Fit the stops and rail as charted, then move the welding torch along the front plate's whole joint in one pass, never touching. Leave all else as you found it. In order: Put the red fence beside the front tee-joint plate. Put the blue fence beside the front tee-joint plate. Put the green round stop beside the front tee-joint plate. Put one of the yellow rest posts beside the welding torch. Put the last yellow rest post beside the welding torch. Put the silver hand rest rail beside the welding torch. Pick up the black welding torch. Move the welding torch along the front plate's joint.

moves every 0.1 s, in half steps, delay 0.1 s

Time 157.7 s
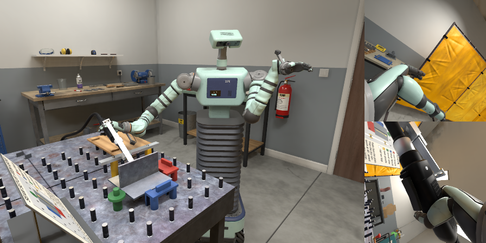C516 R398589508408527472494419442005t519526602i517550602m504538602e448590609 L620514489448508415415505553081t513510603i518411604m503411605e597580549

R498492498
R493494493
R491494491
R491494491498500496500
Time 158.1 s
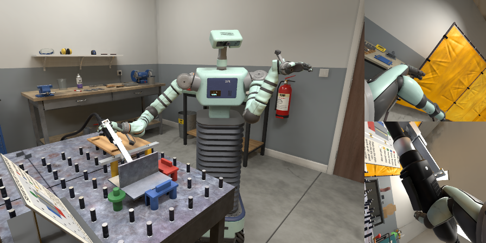C516 R397589508408527472494419442005t519526602i517550602m504538602e448589608 L620514489448508415415505553081t513510603i518411604m503411605e597580550

R491494491
R493492491
R493492491
R491492491
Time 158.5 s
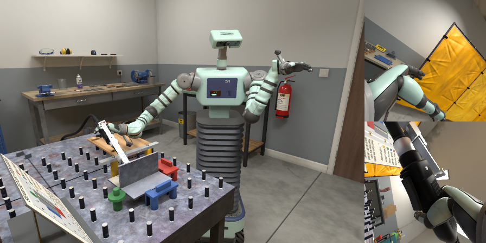C516 R394590505408528471493418443005t519526602i517550602m504538602e448588605 L620514489448508415415505553081t513510603i518411604m503411605e597580549

R491490489
R493490489
R493490489
R493490489
